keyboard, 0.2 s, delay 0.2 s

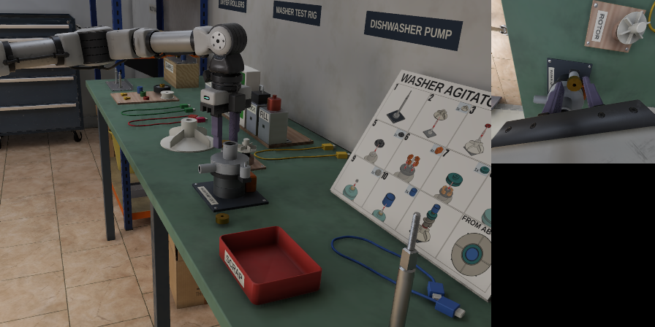R -33 339 1037, 0 100 1, 72 -1 70, 37. Camera 448, 1 35 94, 100 -4 0

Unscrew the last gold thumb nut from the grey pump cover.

> w1
